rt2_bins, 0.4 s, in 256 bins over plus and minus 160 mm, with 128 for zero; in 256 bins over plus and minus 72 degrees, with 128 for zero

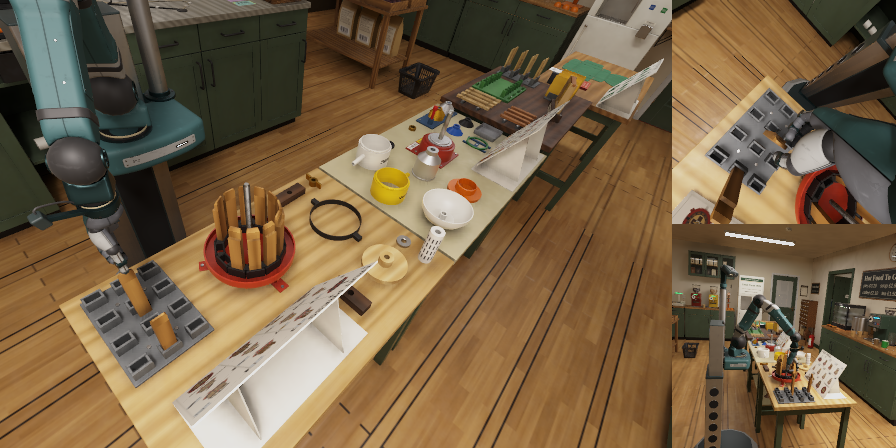R 462 -212 987, 60 -3 -80, -80 4 -60, 14, tips 17 48 121, 23 75 101, 5 78 106. Base. Camera 989 -294 1585, -38 59 -71, 75 65 13

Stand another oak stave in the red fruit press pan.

0 130 128 117 128 128 130 219 128 129 127 128 128 128 128 128 128 128 128 128
